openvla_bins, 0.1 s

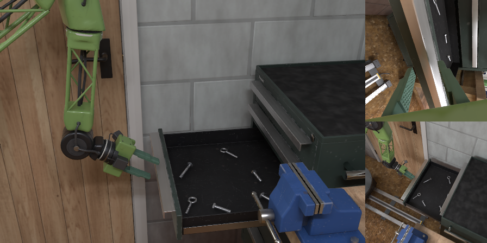R -86 143 1248, 86 38 35, 49 -80 -33, 46. Base. Camera 761, 0 -89 -46

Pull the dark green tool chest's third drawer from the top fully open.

120 125 125 128 128 128 113 128 128 128
